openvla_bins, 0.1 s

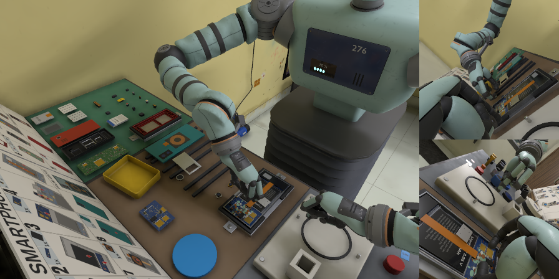R 80 125 616, 2 79 61, 59 48 -64, 13, tips 14 21 90, 15 57 92, 6 37 62. L 198 151 536, -34 49 80, 74 67 -10, 0, tips 18 -37 67, 15 -38 104, 5 -37 62. Base. Camera 537, 1 -77 -64

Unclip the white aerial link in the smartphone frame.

127 128 128 128 120 121 42 128 128 128 128 128 128 128 128 128 128 128 128 128 128 128 0 128 128 128 128 128 128 128 128 128 128 128 128
